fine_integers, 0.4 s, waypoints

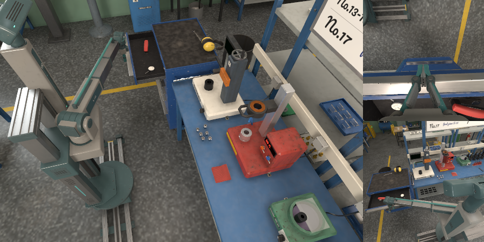R 368 770 60, 0 1 -100, 1 100 1, 0. Base. Camera 442 -857 1311, 15 57 -81, 97 -25 0
36797,76996,6045,-138,-31406,-98,0,0,0,0

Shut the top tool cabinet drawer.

48013,76905,6046,-165,-31440,-93,0,-3,-9,-1
